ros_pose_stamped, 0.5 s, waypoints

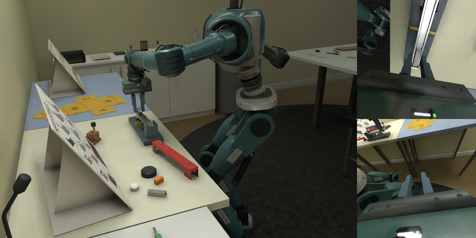R 80 -400 125, 68 57 -47, 64 -77 0, 25. L 408 252 72, 0 0 -100, 87 49 0, 21. Base. Camera 37 1472 524, 16 -92 -37, -99 -15 -4
right_pose: {position: {x: 0.0802, y: -0.3998, z: 0.1252}, orientation: {x: -0.806, y: -0.292, z: -0.484, w: 0.175}}
right_gripper: {position: 0.0248}
left_pose: {position: {x: 0.4085, y: 0.2519, z: 0.0725}, orientation: {x: -0.506, y: -0.862, z: -0.001, w: 0.002}}
left_gripper: {position: 0.0212}
base: {forward: 0.0000, left: 0.0000, turn_left: 0.000}

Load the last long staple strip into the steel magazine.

right_pose: {position: {x: 0.0806, y: -0.3998, z: 0.1250}, orientation: {x: -0.808, y: -0.288, z: -0.483, w: 0.176}}
left_pose: {position: {x: 0.3926, y: 0.2976, z: 0.1168}, orientation: {x: -0.507, y: -0.862, z: 0.002, w: -0.003}}
left_gripper: {position: 0.0272}
base: {forward: 0.0000, left: -0.0001, turn_left: -0.001}
